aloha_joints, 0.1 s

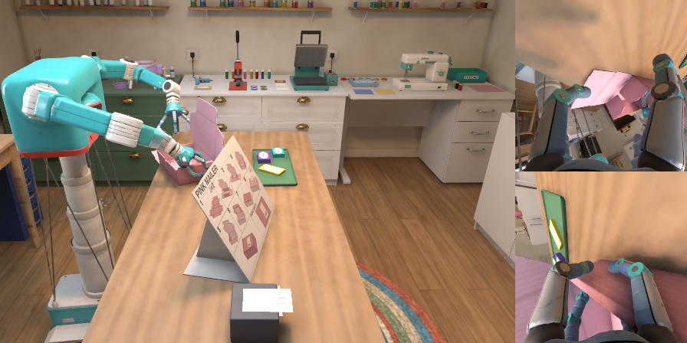R joints 72 43 -96 105 21 -57 -39, 511 -125 49, 71 17 -68, -62 60 -51, 33, tips 0 -23 123, 22 0 123, 0 23 123, -23 0 123. L joints 37 73 -51 109 -71 52 34, 380 257 84, 8 -64 -76, 99 11 0, 126, tips 0 86 116, 28 0 123, 0 -86 117, -85 0 117. Torso joints 503. Base. Camera 565 -1668 773, 10 90 -43, 99 -10 1
[0.644, 1.281, -0.895, 1.899, -1.246, 0.912, 0.585, 1.00, 0.000, 0.086, 0.116, 0.028, 0.000, 0.123, 0.000, -0.086, 0.117, -0.085, 0.000, 0.117, 1.259, 0.746, -1.670, 1.836, 0.362, -0.996, -0.673, 0.26, 0.000, -0.023, 0.123, 0.022, 0.000, 0.123, 0.000, 0.023, 0.123, -0.023, 0.000, 0.123, 0.503, 0.000, 0.000, 0.000]

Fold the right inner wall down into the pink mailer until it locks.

[0.654, 1.281, -0.902, 1.908, -1.263, 0.907, 0.624, 1.00, 0.000, 0.072, 0.123, 0.046, 0.000, 0.123, 0.000, -0.076, 0.122, -0.069, 0.000, 0.123, 1.255, 0.740, -1.672, 1.830, 0.358, -1.001, -0.670, 0.25, 0.000, -0.023, 0.123, 0.021, 0.000, 0.123, 0.000, 0.022, 0.123, -0.023, 0.000, 0.123, 0.503, 0.000, 0.000, 0.000]
